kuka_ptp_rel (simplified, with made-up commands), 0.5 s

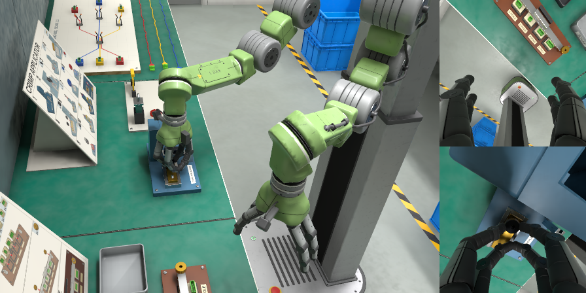R joints -29 11 33 53 139 120 -40, 504 39 852, 0 0 -100, -88 -48 0, 18, tips 18 -17 146, 18 17 146, -18 4 145, -18 -5 146. L joints 41 -20 84 50 119 149 -152, 386 462 997, -1 0 -100, 65 -76 0, 126, tips 18 74 147, 18 -74 147, -18 -74 147, -18 74 147. Torso joints 778. Base. Camera 682 970 1681, -24 -74 -62, -96 26 7

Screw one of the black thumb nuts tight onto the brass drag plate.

R: PTP_REL {A1 0.21, A2 2.29, A3 -3.10, A4 0.92, A5 -0.01, A6 -0.20, A7 20.79}
R: GRIP(1.6)
L: PTP_REL {A1 -0.15, A2 -0.19, A3 0.15, A4 0.10, A5 -0.12, A6 0.07, A7 0.07}
